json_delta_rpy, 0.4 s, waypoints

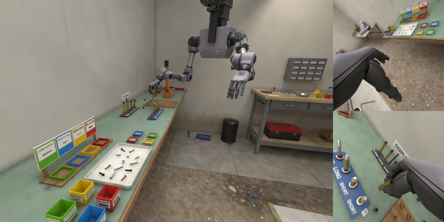R 490 -348 156, 0 1 -100, 87 -50 -1, 11, tips 15 34 124, 22 60 125, 5 60 125, -12 43 56, -28 40 51. L 593 425 283, 0 0 -100, -100 0 0, 96, tips 15 12 123, 26 -105 124, 5 -106 125, -16 -106 122, -40 -102 103. Base. Camera 1518 723 464, -71 -63 -31, -66 75 2

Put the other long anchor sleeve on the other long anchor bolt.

{"right": {"position": {"x": 107.2, "y": 98.2, "z": 32.3}, "rotation": {"roll": -0.2, "pitch": -0.1, "yaw": 11.8}, "grip": 0.00, "thumb": {"thumb_x": 1.4, "thumb_y": 9.2, "thumb_z": -2.9}, "index": {"index_x": 0.0, "index_y": -5.2, "index_z": -1.7}, "middle": {"middle_x": 0.0, "middle_y": -3.9, "middle_z": -1.1}, "ring": {"ring_x": 0.2, "ring_y": -0.8, "ring_z": 0.6}, "little": {"little_x": 0.4, "little_y": -0.8, "little_z": 0.7}}, "left": {"position": {"x": 0.0, "y": -0.1, "z": 0.0}, "rotation": {"roll": -0.1, "pitch": 0.0, "yaw": 0.0}}, "base": {"forward": 0.1, "left": 0.1, "turn_left": 0.0}}
